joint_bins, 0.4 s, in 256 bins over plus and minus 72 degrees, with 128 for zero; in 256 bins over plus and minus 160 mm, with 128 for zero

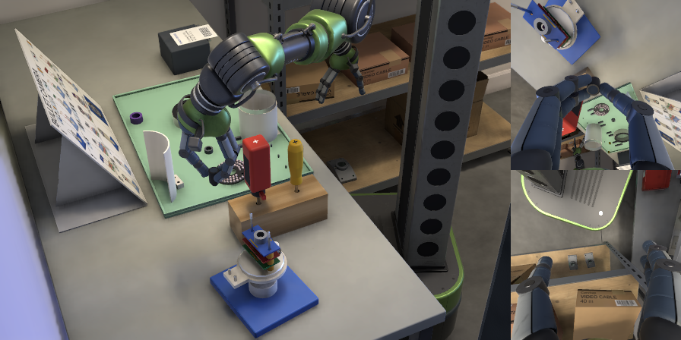R joints 20 -11 38 -22 -58 -30, 116 -245 656, 6 15 -99, 91 40 12, 126, tips 0 -75 146, 12 74 147, -12 74 147. L joints 57 22 85 36 -92 117, 426 638 1086, -3 -1 -100, 97 -22 -3, 10, tips 0 13 146, 12 -15 147, -12 -14 147. Torso joints 839. Base. Camera 298 1639 1902, 4 -77 -63, -100 -1 -4

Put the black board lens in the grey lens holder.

128 128 128 128 128 128 255 128 128 128 128 128 128 128 128 128 142 133 121 124 136 135 0 128 128 128 128 128 128 128 128 128 128 128 128 128
